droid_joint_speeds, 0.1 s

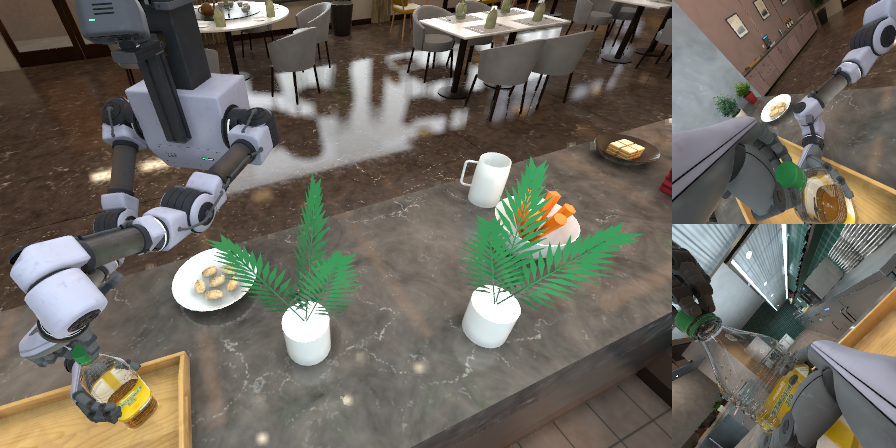R joints 47 -13 41 82 -52 -5, 681 124 135, -16 99 -4, 99 16 6, 73, tips 16 2 124, 25 91 125, 5 88 126, -15 89 122, -38 93 107. L joints 81 -5 37 38 -108 -67, 681 109 283, 0 0 -100, -4 100 0, 28, tips 14 -23 124, 22 -67 125, 5 -65 125, -12 -43 56, -28 -40 51. Torso joints 409. Base. Camera 893 659 883, -72 -19 -66, -23 97 -2

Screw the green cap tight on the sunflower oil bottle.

[0.00, 0.00, 0.00, 0.00, 0.00, 0.00, 0.40, 0.000, 0.000, 0.000, 0.000, 0.000, 0.000, 0.000, 0.000, 0.000, 0.000, 0.000, 0.000, 0.000, 0.000, 0.000, 0.00, 0.00, 0.00, 0.00, 0.00, 0.00, 0.87, 0.000, 0.000, 0.000, 0.000, 0.000, 0.000, 0.000, 0.000, 0.000, 0.000, 0.000, 0.000, 0.000, 0.000, 0.000, 0.000, 0.000, 0.000, 0.00]
